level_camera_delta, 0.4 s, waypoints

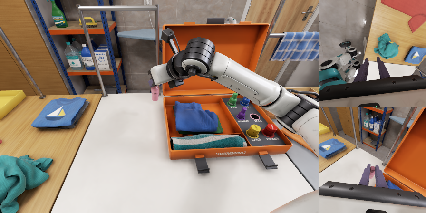R -19 286 484, -39 64 66, 86 0 51, 17. L -440 249 28, 18 96 23, -42 -14 89, 31. Base. Head -24 40. Camera 1271, 0 64 77, 100 0 0

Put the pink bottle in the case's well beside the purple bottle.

R657493476499507500496 L500500500500500500500 B500500500
